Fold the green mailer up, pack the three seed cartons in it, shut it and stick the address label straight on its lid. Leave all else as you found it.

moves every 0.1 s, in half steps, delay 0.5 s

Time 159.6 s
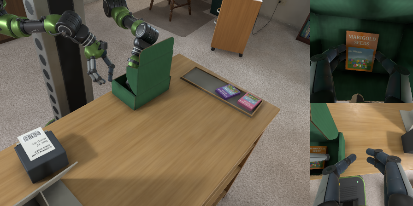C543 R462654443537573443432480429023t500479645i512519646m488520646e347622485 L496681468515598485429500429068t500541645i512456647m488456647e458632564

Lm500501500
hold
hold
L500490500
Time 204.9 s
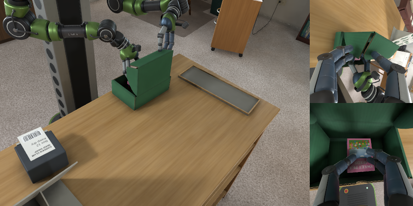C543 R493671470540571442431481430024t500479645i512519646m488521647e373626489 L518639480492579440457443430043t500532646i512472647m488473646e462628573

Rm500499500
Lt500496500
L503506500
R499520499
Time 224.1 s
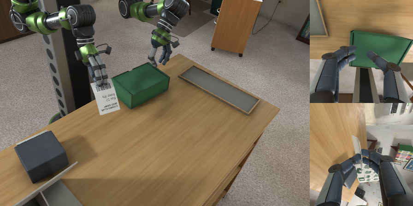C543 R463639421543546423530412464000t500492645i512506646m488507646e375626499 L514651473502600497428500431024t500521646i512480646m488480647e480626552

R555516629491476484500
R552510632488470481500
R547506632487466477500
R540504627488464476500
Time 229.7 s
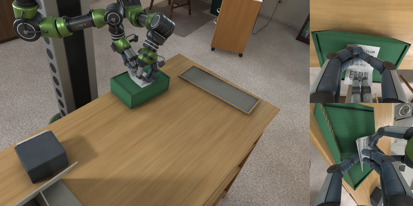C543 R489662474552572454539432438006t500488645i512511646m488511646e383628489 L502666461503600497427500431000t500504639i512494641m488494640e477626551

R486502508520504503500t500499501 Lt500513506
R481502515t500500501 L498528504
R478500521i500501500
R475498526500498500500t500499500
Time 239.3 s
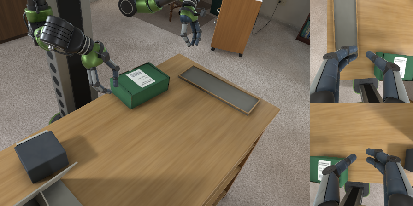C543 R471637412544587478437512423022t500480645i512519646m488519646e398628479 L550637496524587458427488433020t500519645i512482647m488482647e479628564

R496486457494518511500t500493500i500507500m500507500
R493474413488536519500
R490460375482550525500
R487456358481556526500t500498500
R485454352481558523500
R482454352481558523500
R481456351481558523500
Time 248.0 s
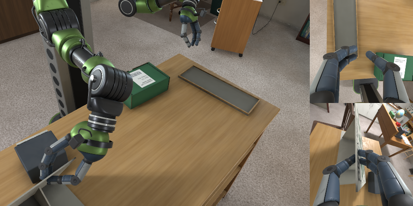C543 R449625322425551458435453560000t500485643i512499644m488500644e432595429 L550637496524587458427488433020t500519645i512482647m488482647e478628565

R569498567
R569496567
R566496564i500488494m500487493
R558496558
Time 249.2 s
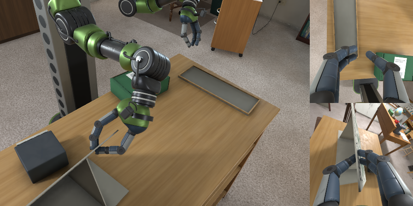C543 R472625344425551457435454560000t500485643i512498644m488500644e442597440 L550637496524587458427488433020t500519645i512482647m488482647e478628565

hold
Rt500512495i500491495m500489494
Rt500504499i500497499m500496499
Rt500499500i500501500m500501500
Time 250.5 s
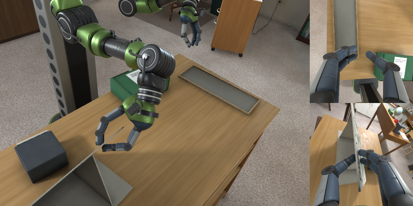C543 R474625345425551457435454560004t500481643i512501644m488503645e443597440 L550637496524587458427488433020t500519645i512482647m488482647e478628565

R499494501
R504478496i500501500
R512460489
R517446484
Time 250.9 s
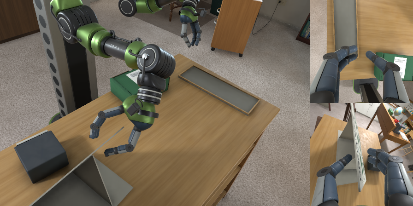C543 R474625345425551457435454560037t500470645i512524646m488524647e443597440 L550637496524587458427488433020t500519645i512482647m488482647e478628565

R520440481
R522436479
R520440481
R515454486
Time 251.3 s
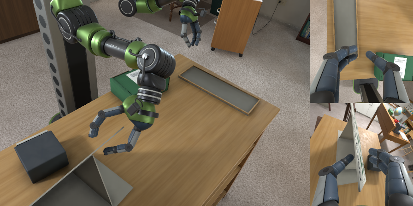C543 R474624345425551457435454560036t500473645i512525646m488526647e443597440 L550637496524587458427488433020t500519645i512482647m488482647e478628565

R507472493
hold
hold
hold
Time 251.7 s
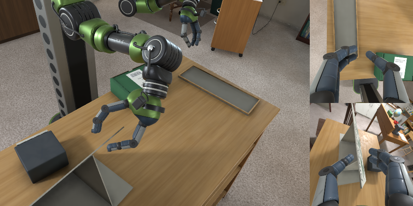C543 R478616342425551457435454560035t500473645i512526646m488526647e446591437 L550637496524587458427488433020t500519645i512482647m488482647e478628565

hold
R499494525516490488500t500491500i500509500m500509500 Lt500508500i500491500m500492500
R503488547533478474500t500483500i500517500m500517500 Lt500517500i500483500m500483500
R506486568541464462500t500479500i500521500m500521500 Lt500524500i500476500m500476500
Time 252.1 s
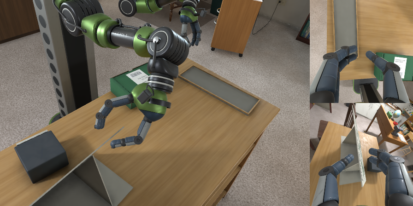C543 R480611340425551457435454560035t500473645i512526646m488526647e448587435 L550637496524587458427488433020t500519645i512482647m488482647e478628565

R510488575538454456500
R513498578527448450500t500492500
R515512577516444447500
R506530579510442447500 Lt500501500
R499544583506440448500
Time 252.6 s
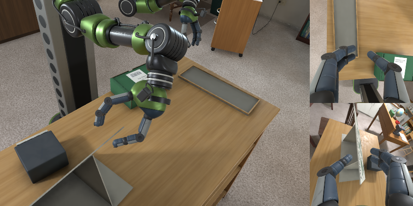C543 R480610343429556458431453555049t500466645i512532647m488533647e447589435 L550637496524588458427488433033t500526645i512475647m488476647e478628565

R487554589510436455500
R477558593512432464500
R471552598515428472500
R471546604515424478500
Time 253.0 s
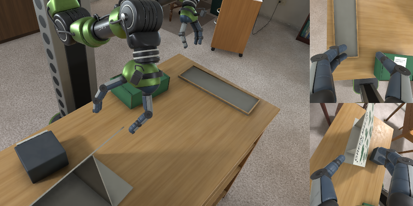C543 R483611355461579453408469524079t500451645i512547647m488548647e435604442 L550637496524587458427488433069t500544645i512458647m488458647e478628564

R471532612513422482500
R469520622513422482500
R463506633512426483500
R457496644510430482500
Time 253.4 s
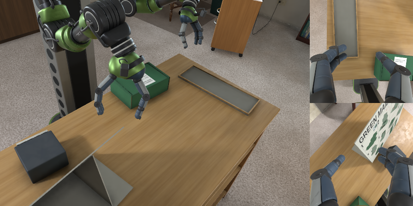C543 R483618366493586450401489495079t500451645i512548646m488548647e424614450 L550637496524587458427488433070t500544645i512457647m488457647e478628564

R453488651508438485500
R452482644507448487500
R463484609506464492500
hold
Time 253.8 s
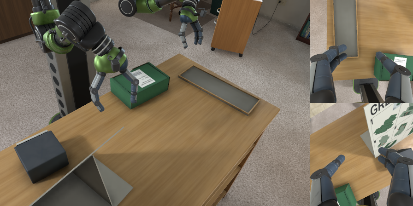C543 R479624385523589460412502452079t500451645i512548646m488548647e410622460 L550637496524587458427488433070t500544645i512457647m488457647e479628564

R489496529
hold
hold
hold
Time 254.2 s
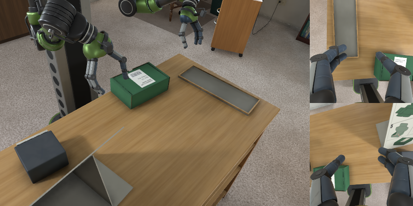C543 R473623404539588472430509429079t500451645i512548646m488548647e404625468 L550637496524587458427488433070t500544645i512457647m488457647e479628564

hold
hold
hold
L497498503
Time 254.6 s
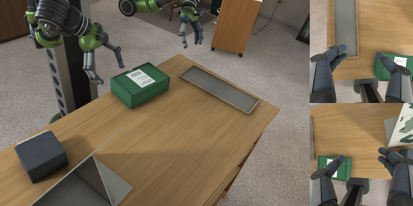C543 R471622412543587478437512424079t500451645i512548646m488548647e402626472 L550637496524587458427488433070t500544645i512457647m488457647e479628564

hold
hold
hold
hold
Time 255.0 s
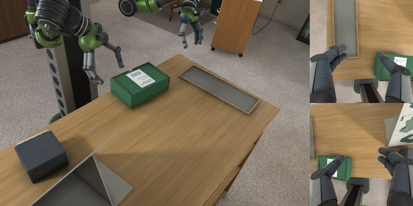C543 R471622412543587478437512424079t500451645i512548646m488548647e402626472 L550637496524587458427488433070t500544645i512457647m488457647e479628564

hold
hold
hold
hold
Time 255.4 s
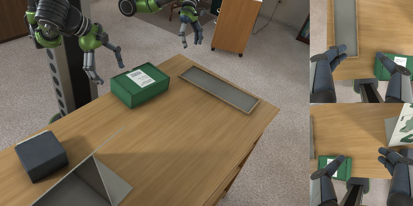C543 R471622412543587478437512424079t500451645i512548646m488548647e402626472 L550637496524587458427488433070t500544645i512457647m488457647e478628564

hold
hold
hold
hold
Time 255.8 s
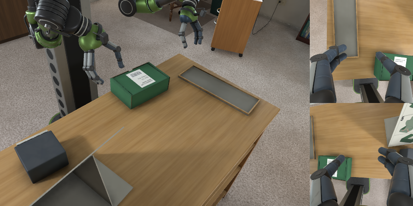C543 R471622412543587478437512424079t500451645i512548646m488548647e402626472 L550637496524587458427488433070t500544645i512457647m488457647e478628564

done
